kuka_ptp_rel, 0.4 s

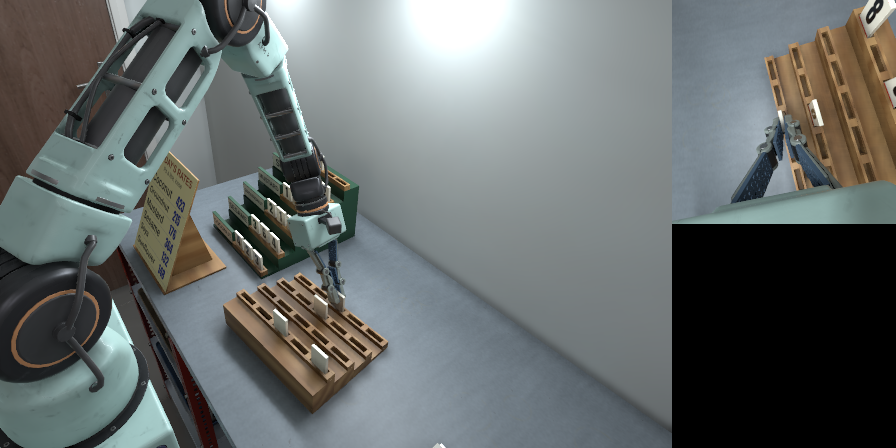R joints -21 46 4 106 -38 44 139, 477 83 904, 3 -40 -91, -99 -11 1, 5. Torso joints 449. Base. Camera 84 -370 1511, 52 62 -58, 78 -62 5

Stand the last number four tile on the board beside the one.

PTP_REL {A1 0.12, A2 -2.67, A3 0.73, A4 0.22, A5 0.51, A6 1.84, A7 -2.49}
GRIP(0.0)
